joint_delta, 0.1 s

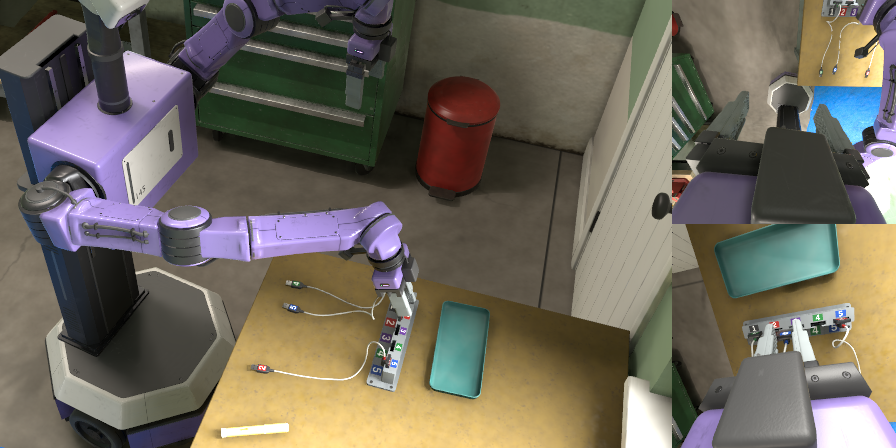R joints 103 0 73 36 -54 -84 50, 723 -42 105, 37 6 -93, 17 -99 0, 25. L joints 149 -3 18 33 62 -158 83, 521 156 424, 0 0 -100, 0 -100 0, 94. Torso joints 568. Camera 959 -1032 1407, -25 63 -73, 90 43 6

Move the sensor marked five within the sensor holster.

R498529491528495516492475 L501501500501498502498500
